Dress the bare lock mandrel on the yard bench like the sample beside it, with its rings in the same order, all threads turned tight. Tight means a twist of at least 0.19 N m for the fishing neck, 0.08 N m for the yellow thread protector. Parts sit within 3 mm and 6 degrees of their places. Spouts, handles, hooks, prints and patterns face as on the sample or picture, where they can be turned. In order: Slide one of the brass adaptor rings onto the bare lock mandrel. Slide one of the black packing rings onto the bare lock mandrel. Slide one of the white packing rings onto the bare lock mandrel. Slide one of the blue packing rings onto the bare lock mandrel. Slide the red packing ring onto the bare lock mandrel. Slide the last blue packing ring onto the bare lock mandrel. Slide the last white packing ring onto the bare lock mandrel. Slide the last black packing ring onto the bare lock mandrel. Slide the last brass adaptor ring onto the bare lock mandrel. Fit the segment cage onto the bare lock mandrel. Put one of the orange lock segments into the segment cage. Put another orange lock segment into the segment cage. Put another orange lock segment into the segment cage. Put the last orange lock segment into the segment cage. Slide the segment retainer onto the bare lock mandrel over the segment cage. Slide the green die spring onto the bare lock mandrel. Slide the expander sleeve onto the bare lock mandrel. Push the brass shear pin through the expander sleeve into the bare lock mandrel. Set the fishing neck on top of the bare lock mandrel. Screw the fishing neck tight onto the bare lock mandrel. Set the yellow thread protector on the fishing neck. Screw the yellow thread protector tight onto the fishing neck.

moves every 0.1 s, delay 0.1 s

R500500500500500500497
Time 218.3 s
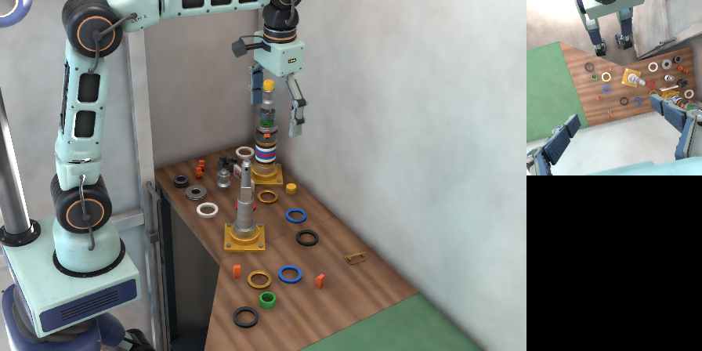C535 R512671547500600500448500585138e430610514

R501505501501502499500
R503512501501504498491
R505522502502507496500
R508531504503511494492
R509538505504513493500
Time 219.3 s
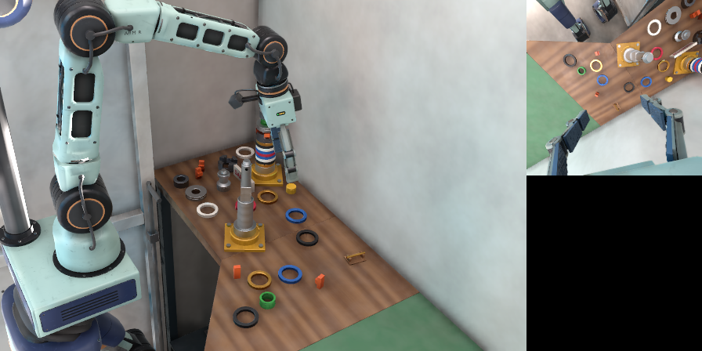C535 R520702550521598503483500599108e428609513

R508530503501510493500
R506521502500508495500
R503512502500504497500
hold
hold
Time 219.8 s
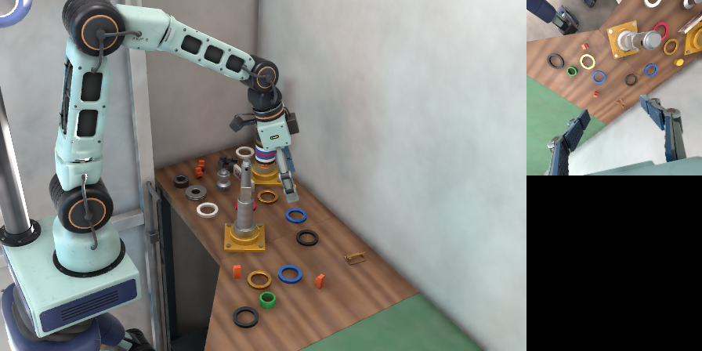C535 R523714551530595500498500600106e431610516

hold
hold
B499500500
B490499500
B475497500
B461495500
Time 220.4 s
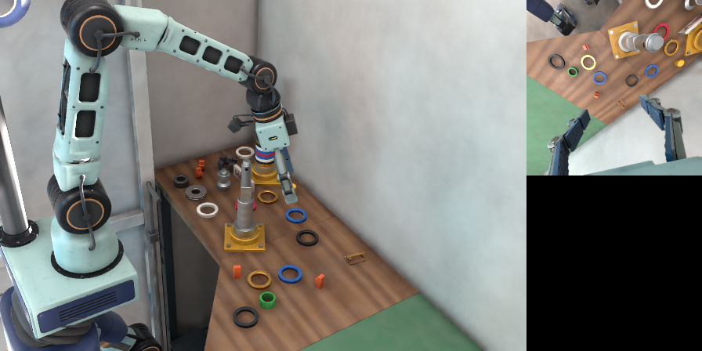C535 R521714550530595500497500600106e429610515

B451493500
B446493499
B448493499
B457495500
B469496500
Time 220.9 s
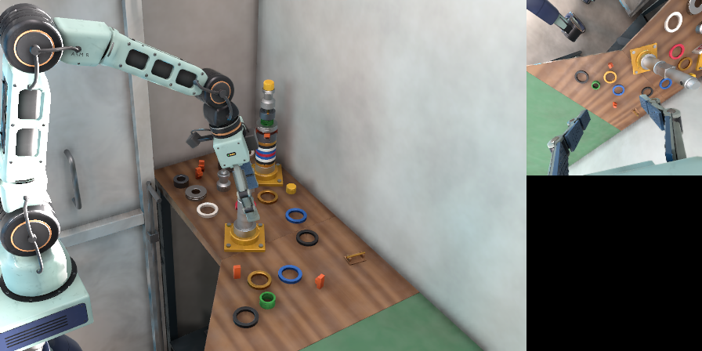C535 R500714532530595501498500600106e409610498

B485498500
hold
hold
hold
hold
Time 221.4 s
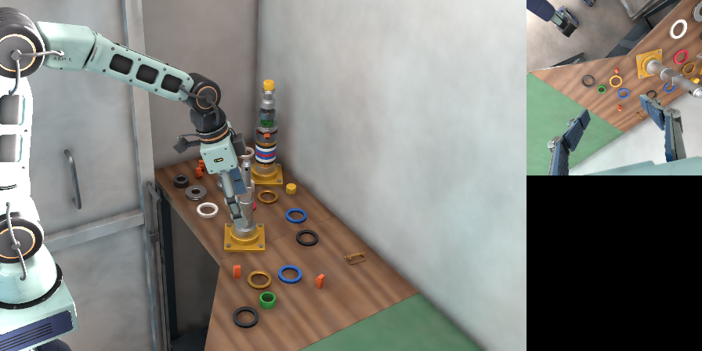C535 R495714529530595501497500600106e403610493

hold
R502508501500503499497
R504516502500506497491
R507527503500509494500
R509535503500512493493
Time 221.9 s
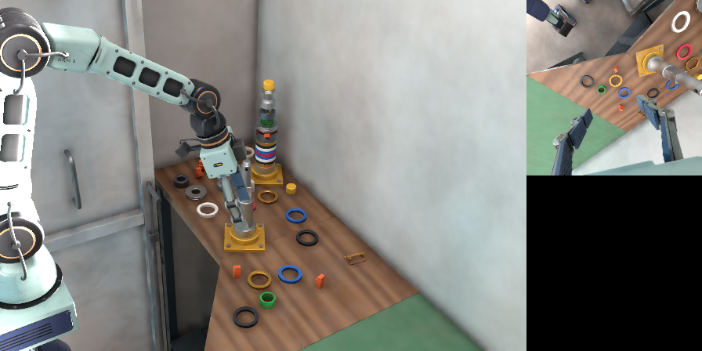C535 R496717529532595499502500600097e405610494

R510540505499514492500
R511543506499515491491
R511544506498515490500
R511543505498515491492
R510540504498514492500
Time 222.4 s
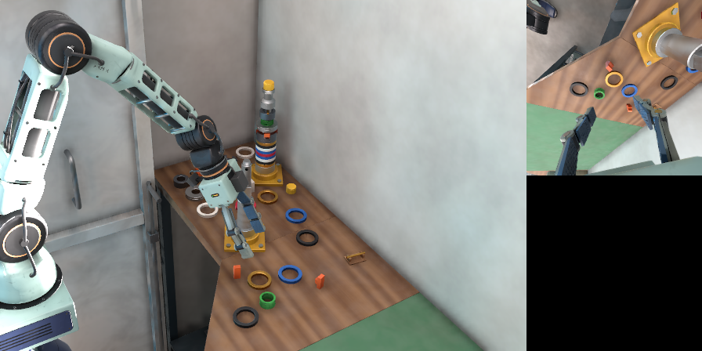C535 R503742531545588485531501595081e417616509

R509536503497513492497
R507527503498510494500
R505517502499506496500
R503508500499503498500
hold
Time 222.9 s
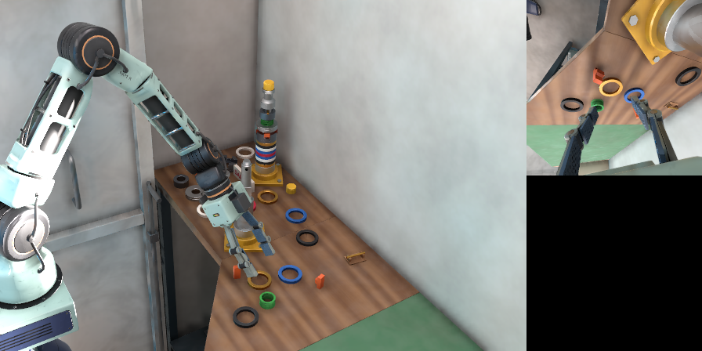C535 R507757533550582472548500588074e423629532

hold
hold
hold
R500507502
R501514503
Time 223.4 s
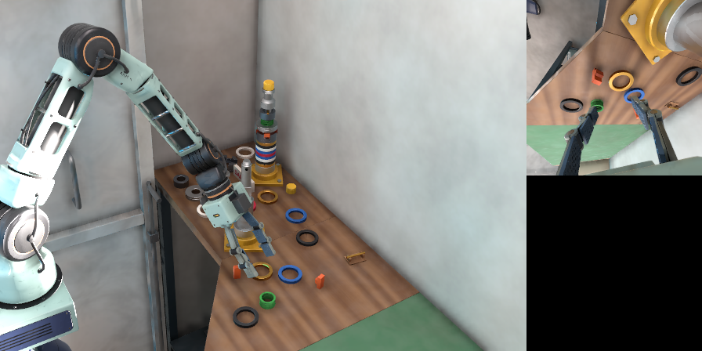C535 R507757533550582472548500588074e423630533

R502519505
R501521505501500500494
R501518503
R500512501
R499507500
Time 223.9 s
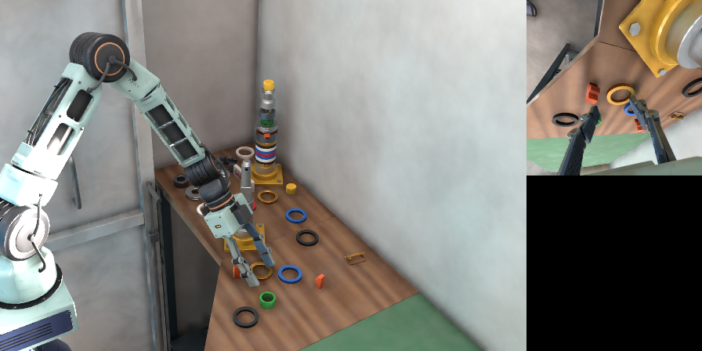C535 R508767535550582473548499588068e425636540

R499506499499499501477
R499506499
hold
hold
hold
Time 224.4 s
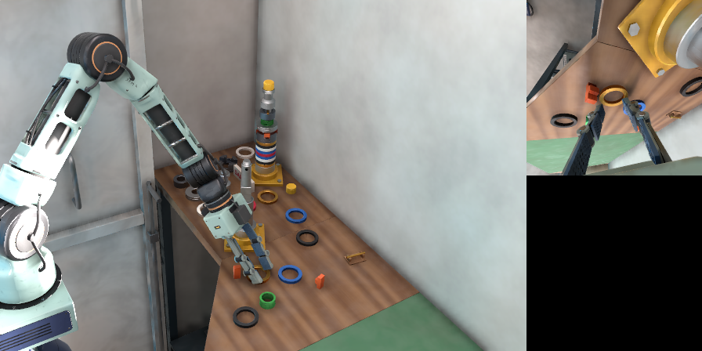C535 R508767535551582474548498588044e424637541

hold
hold
hold
R501501500500500500500
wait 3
R500500500500500500500
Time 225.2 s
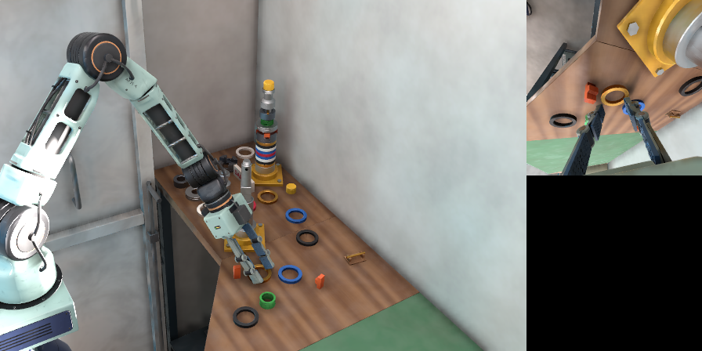C535 R508766535552581474548497588045e424637541

hold
hold
hold
hold
R500500500500500500535
hold
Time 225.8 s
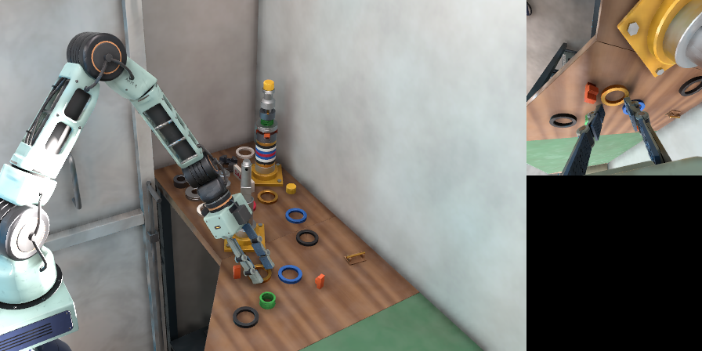C535 R508766535552581474548497588045e424637541

hold
hold
hold
hold
R500499500499500501500
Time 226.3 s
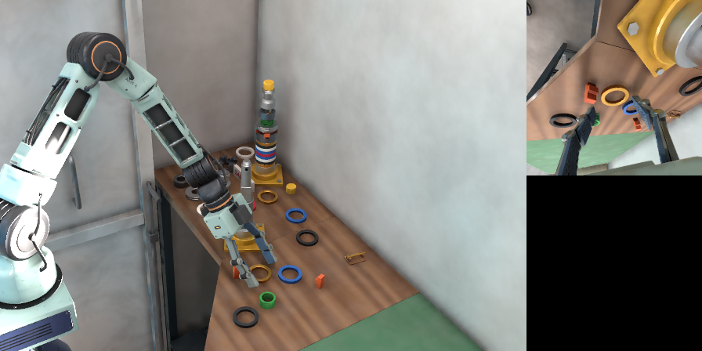C535 R508766535552581474548497588080e424637541

R499496499498501502500
R499491499
R499485499
R499484500
R500485500
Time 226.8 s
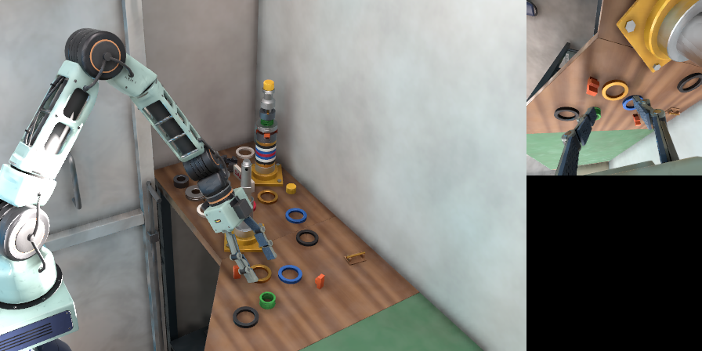C535 R508762535550582473548499588080e424634537

R500489500
hold
hold
hold
hold
hold
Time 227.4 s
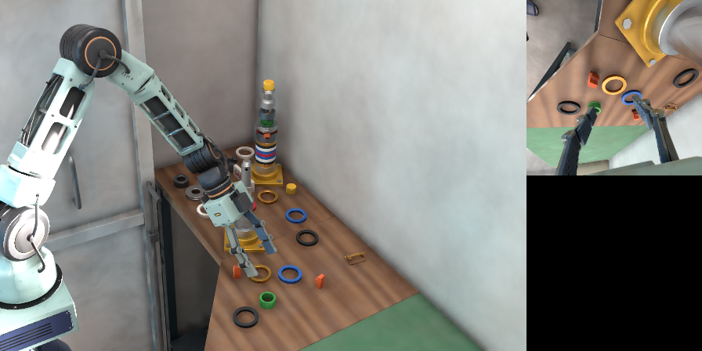C535 R507758535550582473548500588080e423631534

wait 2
R500506503500499500497
R500513506499499500494
R500518507
R500520507500500500494
R500517504
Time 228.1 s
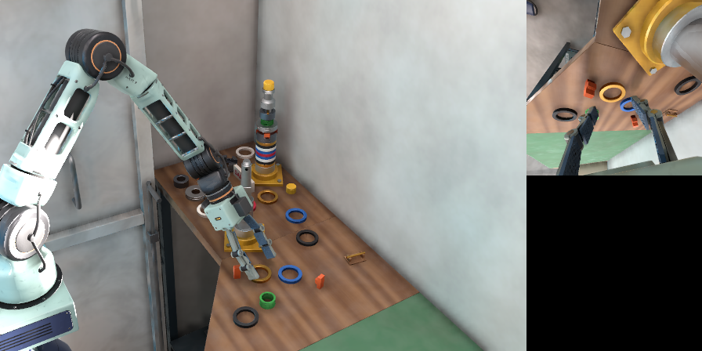C535 R508764537550582472548501588072e424634538

R500512502
R499506500
hold
R500500500
R501500500500500500477
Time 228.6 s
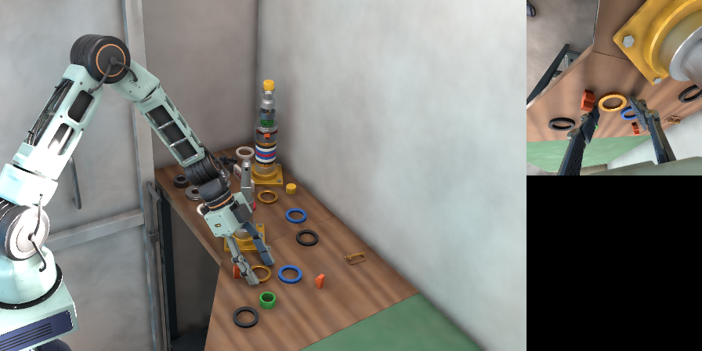C535 R507768538551582473548500588068e425638542

hold
hold
hold
hold
hold
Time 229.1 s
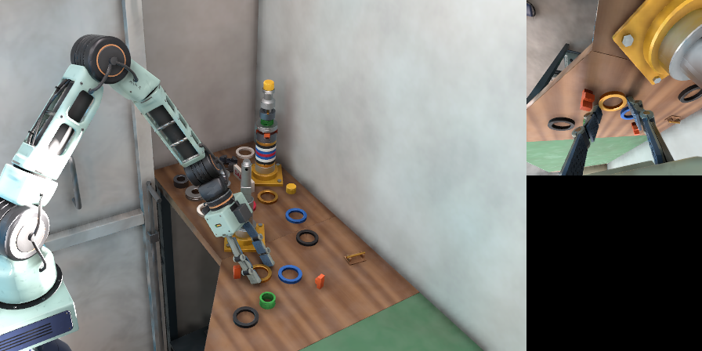C535 R508768538550582472548500588056e425639542

hold
hold
R500490500
R500479500
R500465500
R500455500
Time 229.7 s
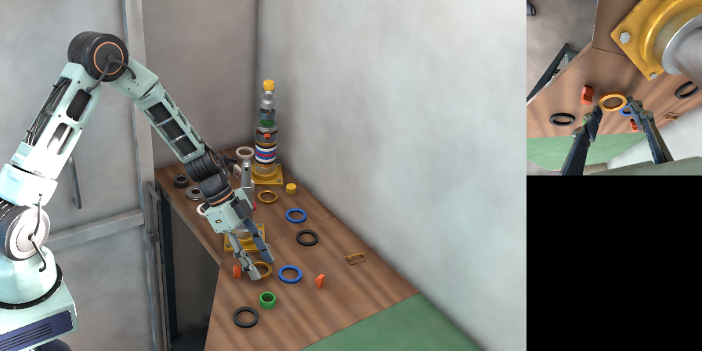C535 R508764538551582473547500588056e424635539

R499449501
R500447502
R499447506
R498448510
R496450515
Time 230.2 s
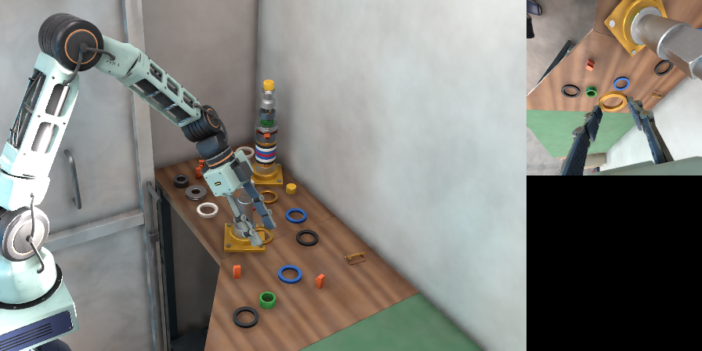C535 R507737539550582473548500588056e417621522

R494451519
R492455525
R491458530
R490461535
R488465537
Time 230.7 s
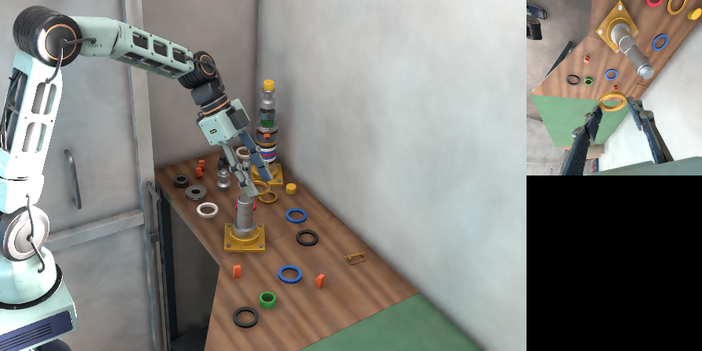C535 R504710551550582473548500588056e410616516

R488471538
R488478537
R492494526
R496508513
R499509505
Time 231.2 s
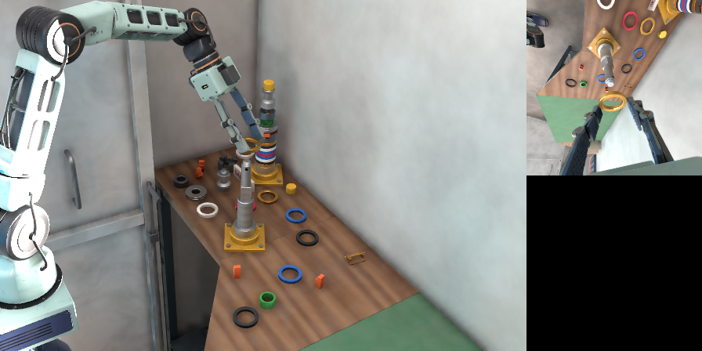C535 R498697570550582472548501588056e410619523

hold
hold
hold
hold
R500507499
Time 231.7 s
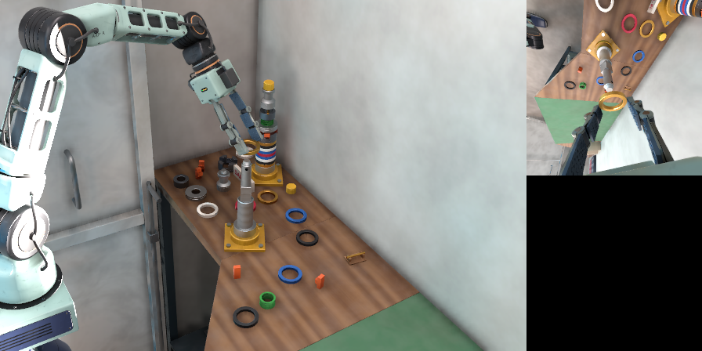C535 R498699572550582473548500588056e410620524

R499516498499500500500e505502502
R499526498
R499532498
R500534499
R500532500
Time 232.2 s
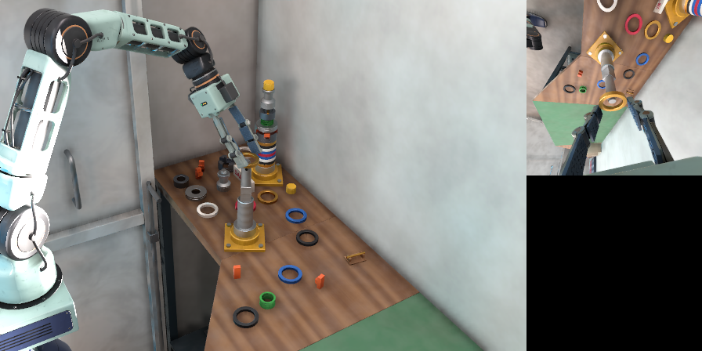C535 R497710571550582472548501588056e412621526

R500526500500500501500
R499517500
R499509499
R500502500
hold
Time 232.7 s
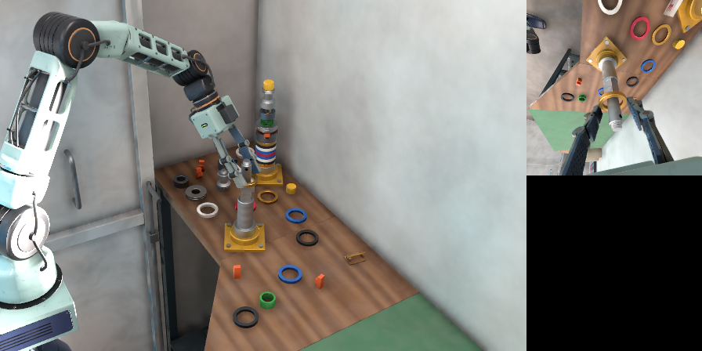C535 R497722571550582472548502588056e414624530

hold
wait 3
R500509500
R499520500
R499528500
R499530501
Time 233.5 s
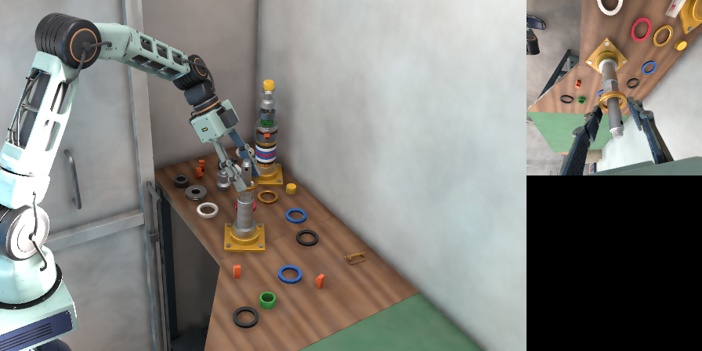C535 R497726571549582472548501588056e415625532

R500527500
R500523500
R499522500
R499522500
R500522500
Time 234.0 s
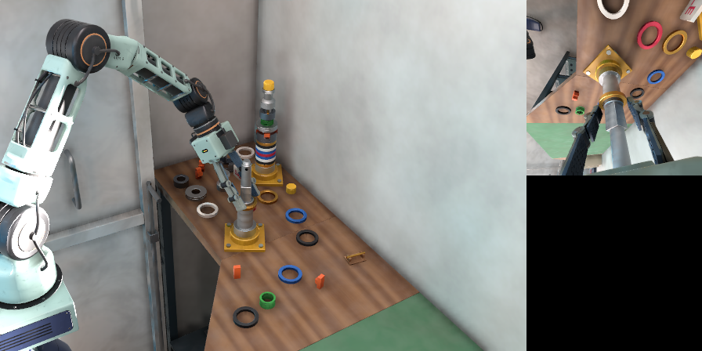C535 R497741571550582472548501588056e417630538

R500521500
R500521500
R500520500
R500517500
R499513500
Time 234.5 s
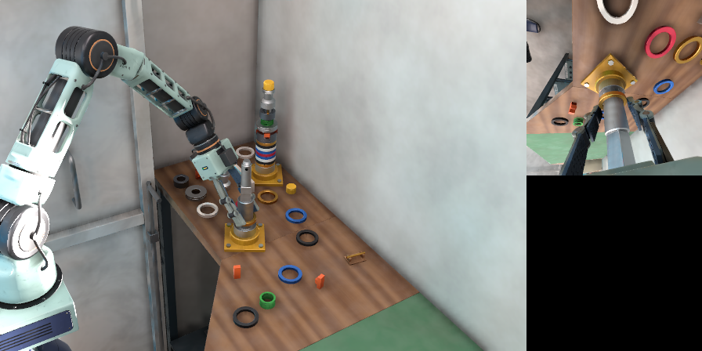C535 R497753571550582471548502588056e419636543

R499506500
hold
hold
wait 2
R499502500500500501510
R499501500500500501512
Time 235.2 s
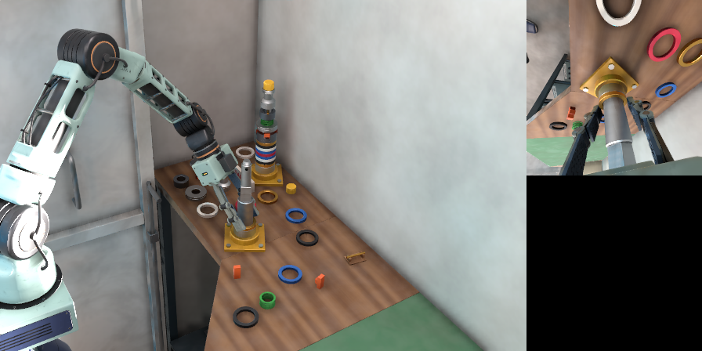C535 R497756571550582472548501588056e419637545

hold
R500499500
hold
R497498502500500500503
R489496505
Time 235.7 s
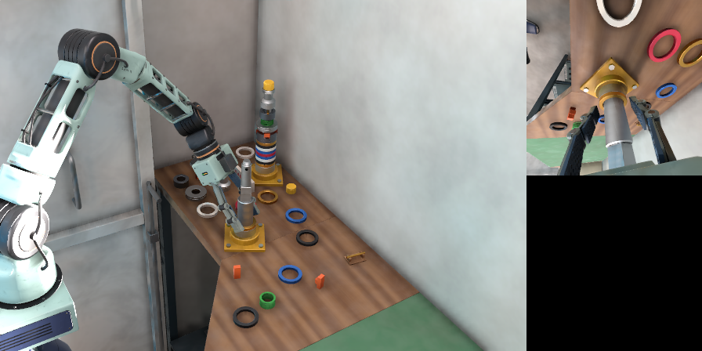C535 R497756571549582472548501588068e419637545

R480493510500499500504
R473487514
R471480515500497500500
R479467511500491500500
R491455504500485500500
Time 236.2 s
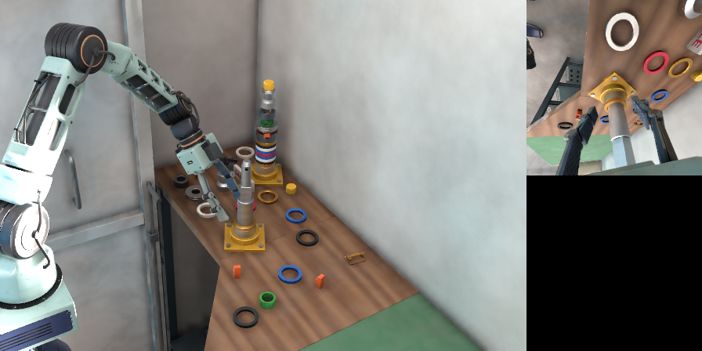C535 R486750577550582474545501589075e412633543

R498449497500480501500
R502451490500477502500
R505459479500475504500
R506469468500473505500
R507484460500474506500
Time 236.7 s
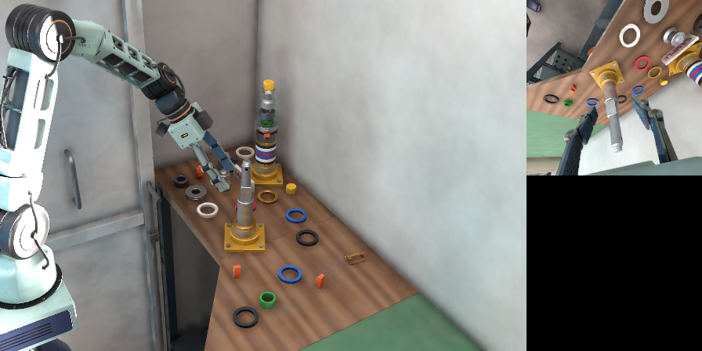C535 R485725573554584495508501600075e405616518

R507498456499477508500
R508508456498480507500
R508512456497482506500
R507514457497483505500
R507515458498483504500
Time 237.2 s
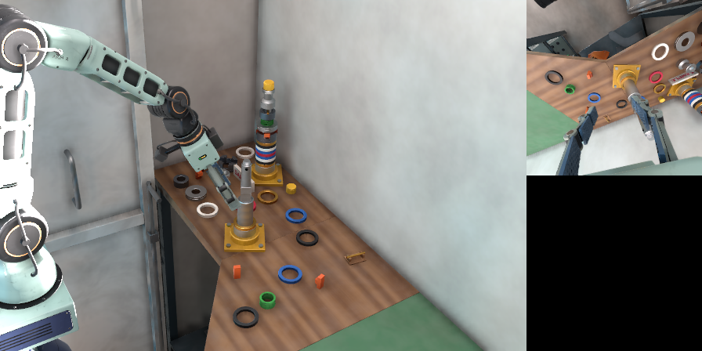C535 R488724550542590515466500594075e401610497

R508515458499483502500
R507514459499484501500
R507514460499484500500
R506514460501484499500
R507513461502485498500
